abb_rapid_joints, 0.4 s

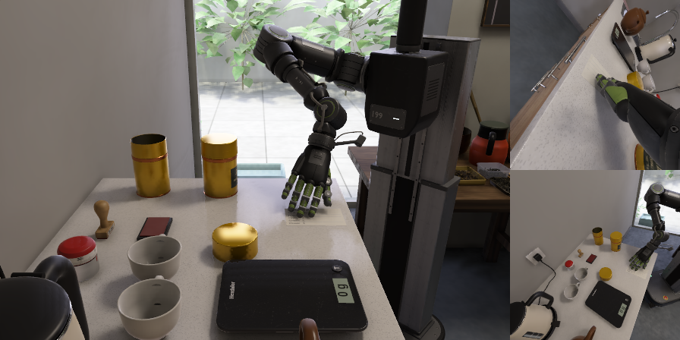R joints 117 39 54 127 -122 -57 65, 429 -12 -4, 3 -24 -97, 87 49 -9, 26, tips 54 94 69, 28 132 86, 4 141 90, -19 130 90, -42 114 76. Torso joints 780. Camera 1154 532 453, -65 -65 -39, -71 70 0
MoveAbsJ [117.5,39.0,53.7,127.2,-121.6,-56.7,65.2], vmax, fine, tool0;
g_MoveTo 26.3;
Set_thumb [54.1,94.2,69.0];
Set_index [27.5,132.3,85.9];
Set_middle [4.0,141.1,90.1];
Set_ring [-18.5,130.2,90.4];
Set_little [-41.6,113.9,75.8];
Set_torso [779.7];

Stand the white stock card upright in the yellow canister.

MoveAbsJ [116.4,32.2,56.7,129.9,-121.6,-61.3,73.5], vmax, fine, tool0;
g_MoveTo 25.1;
Set_thumb [53.1,94.3,69.3];
Set_index [29.5,131.4,87.8];
Set_middle [5.0,139.6,91.7];
Set_ring [-18.9,132.4,87.3];
Set_little [-41.6,113.7,76.3];
